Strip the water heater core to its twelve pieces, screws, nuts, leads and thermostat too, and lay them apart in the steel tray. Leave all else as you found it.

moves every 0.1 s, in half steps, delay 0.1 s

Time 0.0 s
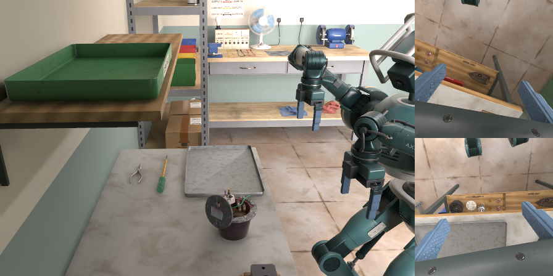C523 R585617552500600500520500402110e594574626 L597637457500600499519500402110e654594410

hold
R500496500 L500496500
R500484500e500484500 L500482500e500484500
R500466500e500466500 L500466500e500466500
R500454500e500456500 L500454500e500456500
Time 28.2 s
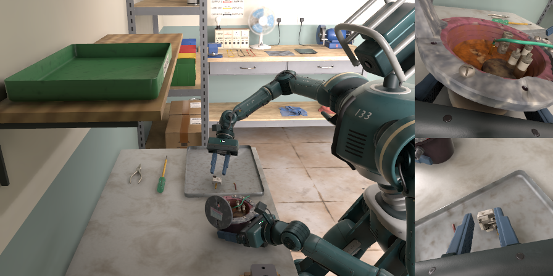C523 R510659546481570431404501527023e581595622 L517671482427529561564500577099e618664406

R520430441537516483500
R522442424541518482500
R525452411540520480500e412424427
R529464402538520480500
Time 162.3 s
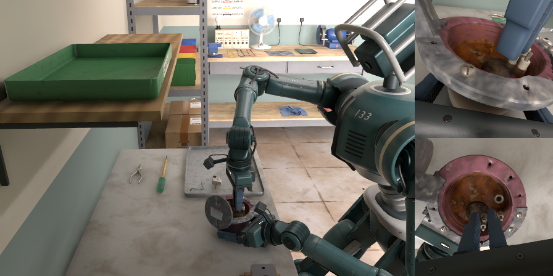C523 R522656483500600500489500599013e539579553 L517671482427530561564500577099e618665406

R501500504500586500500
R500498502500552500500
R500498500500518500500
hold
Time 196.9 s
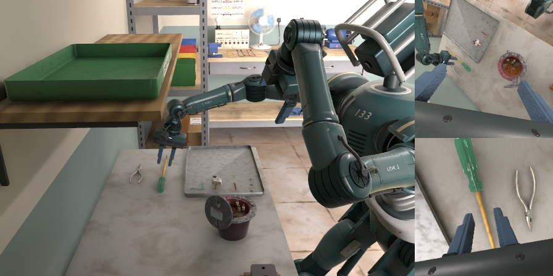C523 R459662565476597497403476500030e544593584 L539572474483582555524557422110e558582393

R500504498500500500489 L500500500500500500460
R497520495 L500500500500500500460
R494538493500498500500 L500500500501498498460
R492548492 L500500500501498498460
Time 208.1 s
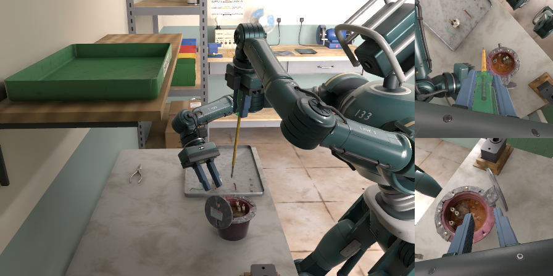C523 R505641480540570441422492437030e538597565 L522587496493599515553516417023e550566423

R512520483500500500500 L494516501481488490500e508470533
L498516499486490493500e507480521
R501502498 L500514498491492496500e505488513
L501508498
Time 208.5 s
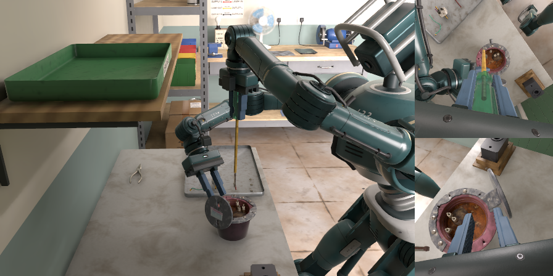C523 R508644477540571442423492437030e538599563 L521590496499600502561502421023e552559431

R500500500 L500502500498500500500
L500500500
hold
R500500500500500500469
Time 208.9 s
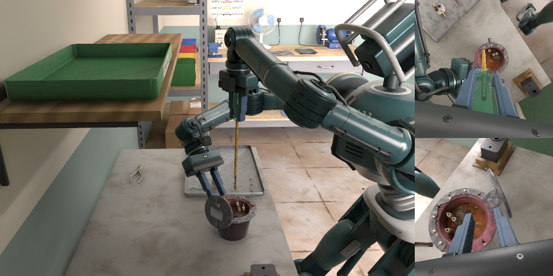C523 R508644477540571442423492437030e538600563 L521591496499600500562500421023e552559431

hold
hold
hold
hold
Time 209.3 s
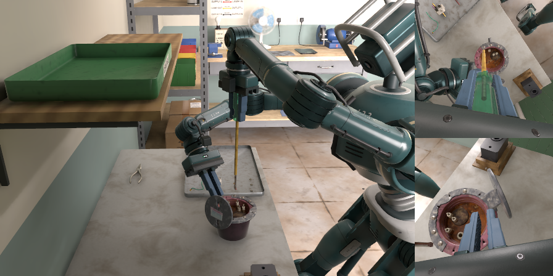C523 R508644477540571442423492437002e538600563 L521591496499600500562500421023e552559431

hold
R500502500
R500516500
R498530500
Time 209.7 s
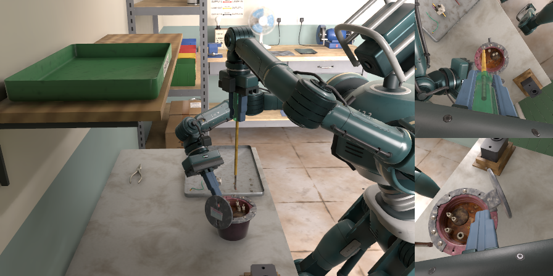C523 R508646477540571442423492437000e538600563 L521591496499600500562500421023e552559431

R498536500
R500538500498500500500
R504530499
R506522500
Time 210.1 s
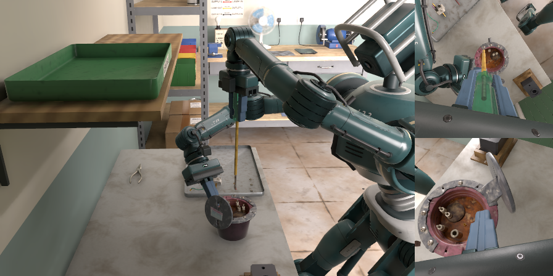C523 R508653477540570441423491437000e539604563 L521591496499600500562500421023e552559431

R504512501
hold
hold
R498508500
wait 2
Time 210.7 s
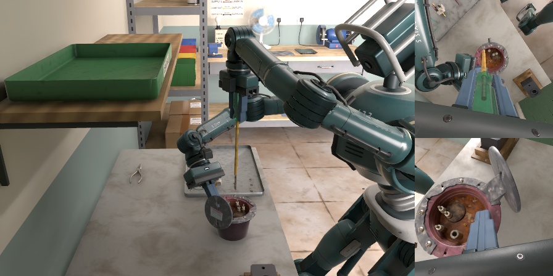C523 R508654477540570441423491437000e539605563 L521591496499600500562500421023e552559431

hold
hold
R500510502
R500512502
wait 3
L495512497500470498500e509484496
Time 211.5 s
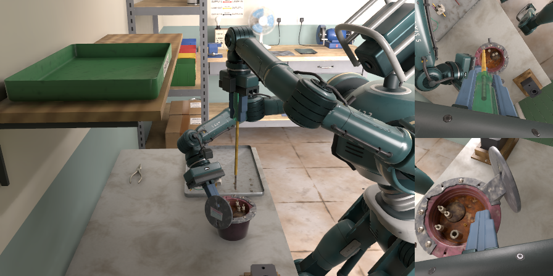C523 R509654477540570440423490437000e539605563 L521591496499600500562500421023e552559431

L492522494500444498500e510482491
L494514493500460498500e504492493
L497504497
L498500500500498500500
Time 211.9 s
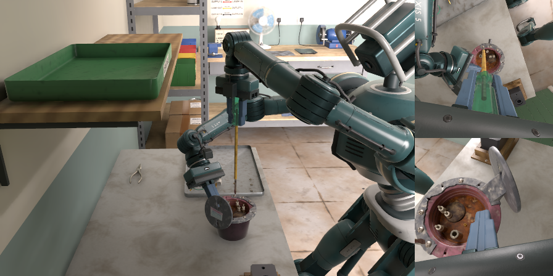C523 R509654477540570440423490437000e539605563 L520594495501600500580499440023e553557430

hold
hold
L496504501
L496508501
L496510501
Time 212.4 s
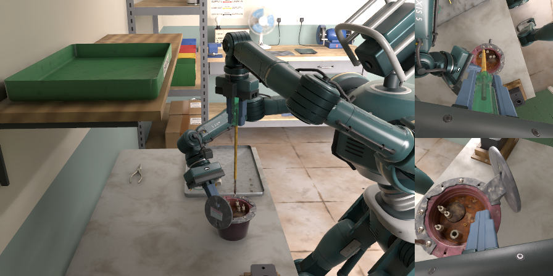C523 R509654477540570440423490437000e539605563 L520595495500600500581500441023e553557430

L498510499
L498512499
L498516499500498500500
L498516500500488500500
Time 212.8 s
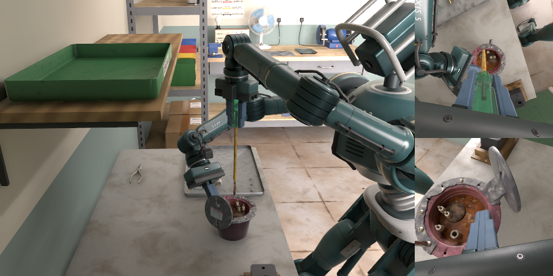C523 R509654477540570440423490437000e539605563 L520596495500600500581500441023e553557430

L496516501500476498500
L496516499500470498500
L498516499500472498500
L498516499500482498500
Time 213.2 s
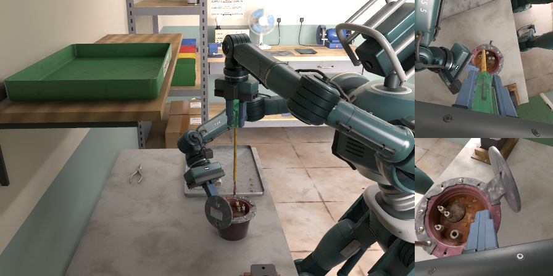C523 R509654477540570440423490437000e539605563 L520596495500600500588500453023e553557430

hold
hold
L496516501500450498500
L496518501498402499500
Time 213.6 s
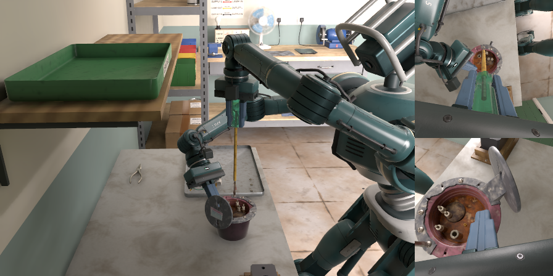C523 R509654477540570440423490437000e539605563 L520596495500600500593500464023e554556430

L496518501498386499500
L496518499498384499500e513480503
L496518499499382496500e514480505
L496520499499382496500e512482505
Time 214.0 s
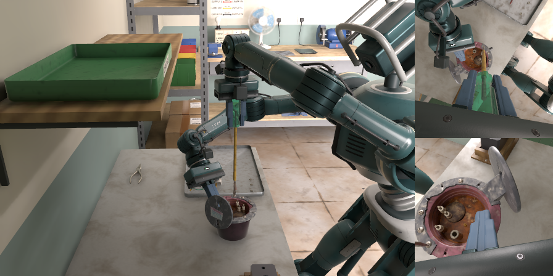C523 R509654477540570440423490437000e539605563 L519596495500600500593500536023e556552431

L496520501498384499500
L498520500498382499500
L498520499500382498500
L498520499500384498500
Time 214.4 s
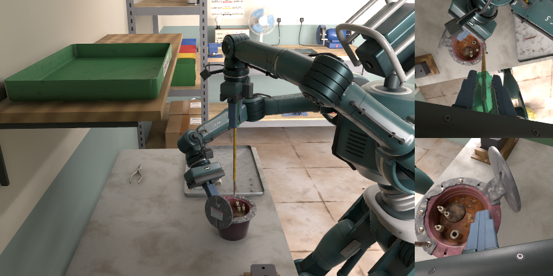C523 R509654477540570440423490437000e539605563 L519596495499600500520500598023e560546432

L498520500499384496500
L498520500499382496500e517478512
L498520500500382498500e520476514
L498520500500392498500e517482512
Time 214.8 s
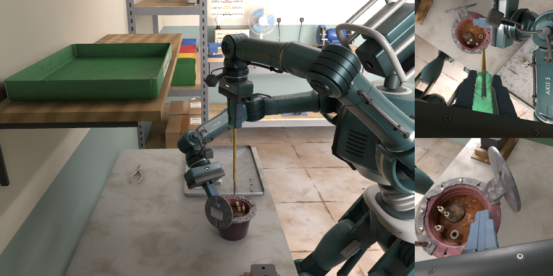C523 R509654477540570440423490437000e539605563 L519596495500600500447500585023e563542434

L498520500500432498500
L498520500500474498500
hold
hold
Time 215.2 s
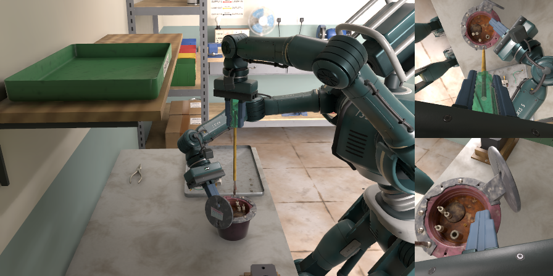C523 R509654477540570440423490437000e539605563 L519596494500600500412500548023e566539437

hold
hold
L496508501502544500500
L497498503502588500500
L499494502502602500500
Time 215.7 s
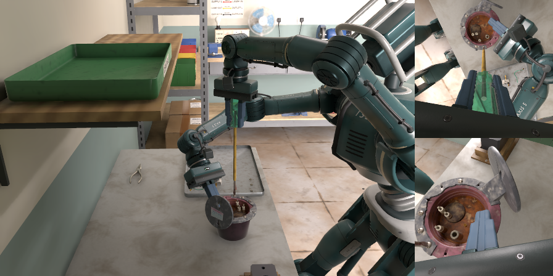C523 R509654477540570440423490437000e539605563 L519595495500600500425500566023e564541435

L500494500502604500500
L498498500502604500500e485518491
L498502500502602500500
L500500500502602501500
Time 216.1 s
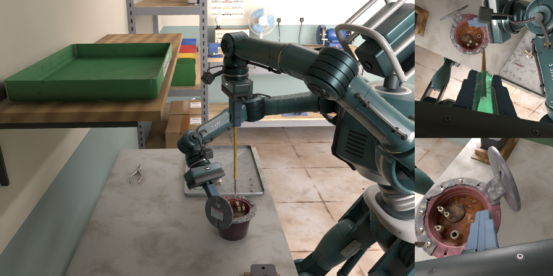C523 R509654477540570440423490437000e539605563 L519595495501600500485500599023e561545434

L500500500502602501500
L498500500500602500500
L499502502500602500500
L500502502502604500500e489516497
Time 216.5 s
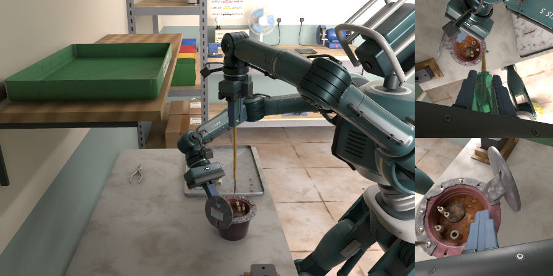C523 R509654477540570440423490437000e539605563 L519594495500600500559500581023e558549432

L500500500502604500500
L500500498502602501500
L500502498502602501500
L500500498502602500500
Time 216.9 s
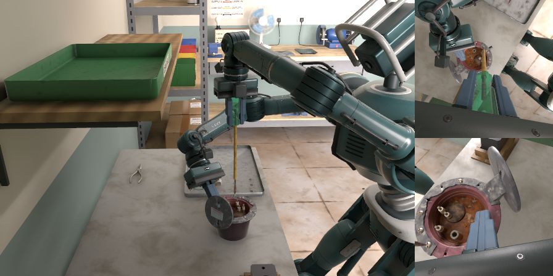C523 R509654477540570440423490437000e539605563 L519595495500600500599500515023e555553431

L500500500500602500500e492514500
L500502500500602500500
L500504500500596500500
L498502499502560500500
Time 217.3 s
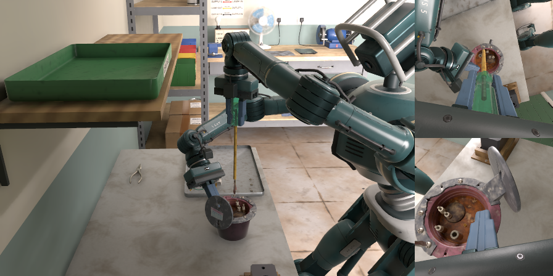C523 R509654477540570440423490437000e539605563 L520595495500600500581500441023e553557430

hold
L498500500500502500500
hold
hold
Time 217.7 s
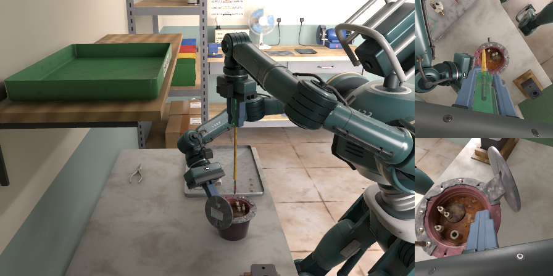C523 R509654477540570440423490437000e539605563 L520595495501600500562500422023e552559430

L498502499500500500500
hold
L498504500
L498506500
L498510500
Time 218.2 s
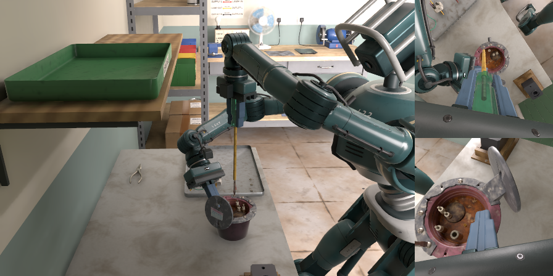C523 R509654477540570440423490437000e539605563 L519595495500600500562500422023e552559430

L498514499500498500500
L498514499500488500500
L498514500500476500500
L496514501498470499500
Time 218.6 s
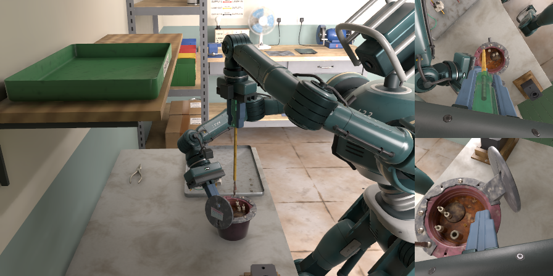C523 R509654477540570440423490437000e539605563 L520596495500600500565500424023e552559430

L496514501500472498500
L498514499500482500500
hold
hold
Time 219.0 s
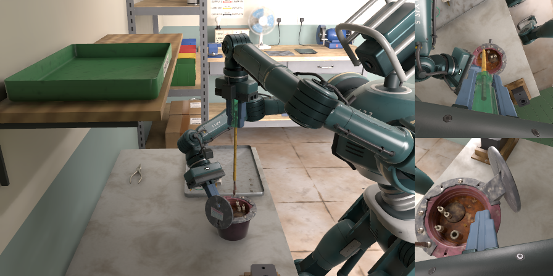C523 R509654477540570440423490437000e539605563 L520596495500600500578500437023e552559430

hold
L496516501498454499500
L496516501498408499500e509484502
L496516501498390499500e511482501
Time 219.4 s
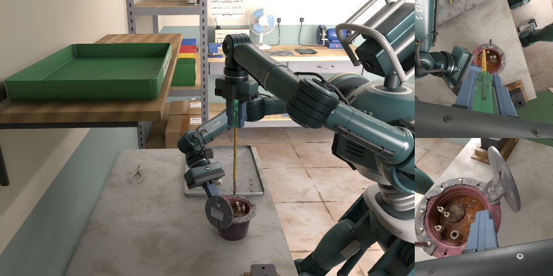C523 R509654477540570440423490437000e539605563 L520596495500600500586500449023e552558430

L496518501498388499500e511484501
L496518501500388498500
L496518499500388498500
L496518499500390498500
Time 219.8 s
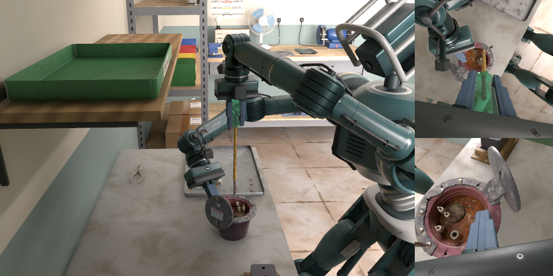C523 R509654477540570440423490437000e539605563 L519596495500600500596500528023e555553430

L496518501499388496500
L496518501497388497500
L498518500498388499500e514478507
L498518500500388498500e516476506
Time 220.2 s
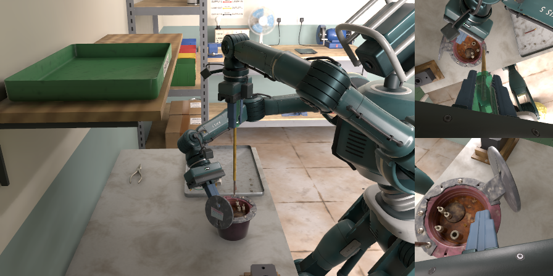C523 R509654477540570440423490437000e539605563 L519596495500600500544500590023e558549432

L498518500500390498500e516480508
L498518500500390498500e515482511
L498518500500388498500e515482511
L498518500500388498500e516480513
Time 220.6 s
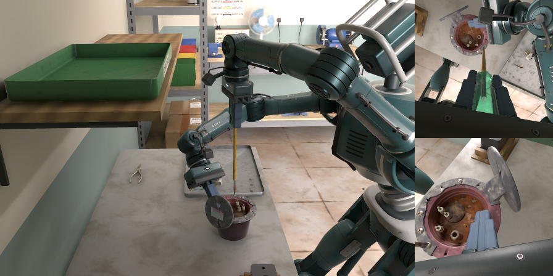C523 R509654477540570440423490437000e539606563 L519595495500600500464500593023e562544433

L498518500500396498500
L498518500500434498500
L498518500500476498500
hold
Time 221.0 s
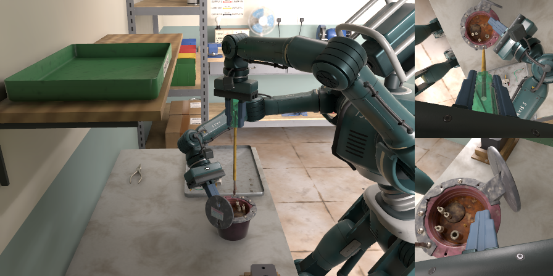C523 R509654477540570440423490437000e539605563 L519595494500600500413500549023e566540436

hold
L497508503500544498500
L497498503502588500500
L498494500502602500500
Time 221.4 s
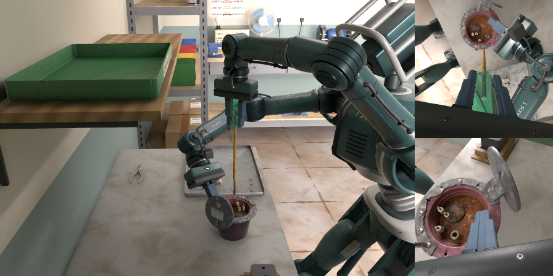C523 R509654477540570440423490437000e539606563 L519595495500600499425501566023e564542435

L500494500502604500500
L499498502502602500500e486518493
L498502500502602500500
L498500500502602501500
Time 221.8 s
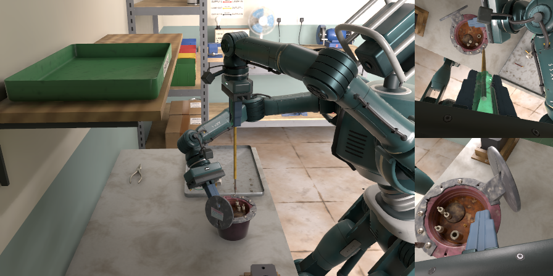C523 R509654477540570440423490437000e539606563 L519594495501600500484500599023e561545433

L498500500502602501500
L500502500500602500500
L500502500500604500500
L500500500502604500500e489514497
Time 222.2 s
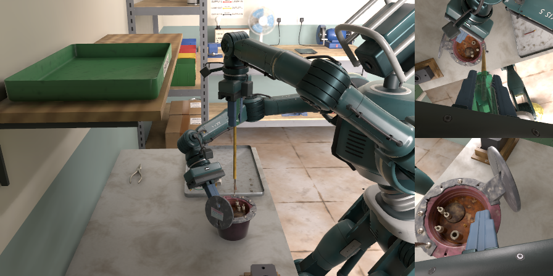C523 R509654477540570440423490437000e539606563 L519595495500600500566500575023e557551431

L500500500502602500500
L500500500502602501500
L500502500502602500500
L500502498500602500500
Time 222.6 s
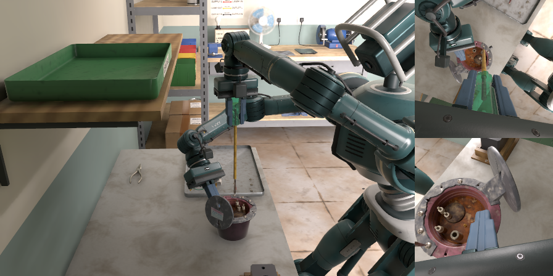C523 R509654477540570440423490437000e539605563 L519594495500600500600500506023e554555430

L498502500500604500500
L498500500502604500500e494514500
L500502500502596500500
L500502498500558500500
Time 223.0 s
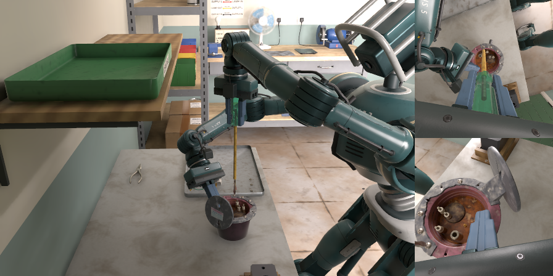C523 R509654477540570440423490437000e539605563 L519594495501600500580500441023e553558431

L498502499500520500500
L498500500
hold
hold
L498502500
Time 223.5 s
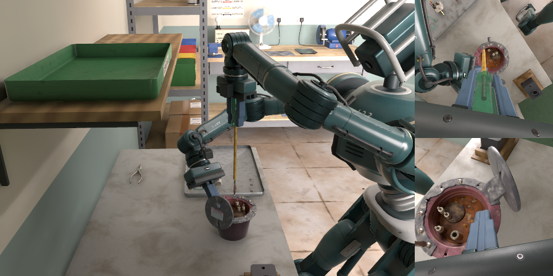C523 R509654477540570440423490437000e539605563 L519595495500600500562500422023e552559430

hold
L498504500
L498506500
L498510500
L498512500
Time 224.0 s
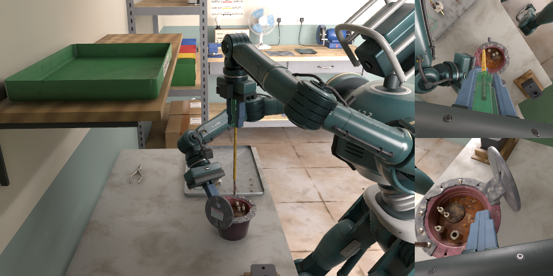C523 R509654477540570440423490437000e539605563 L519595495500600500562500422023e552559430

L498514500500488500500
L498514500500476500500
L498514500500470500500
L496514499500472498500
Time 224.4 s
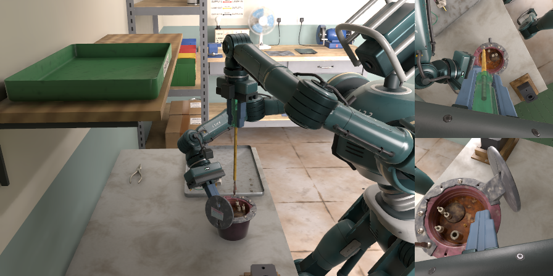C523 R509654477540570440423490437000e539605563 L520596495500600500571500430023e552559430

L496514499500482498500
hold
hold
hold
L498514500500454498500
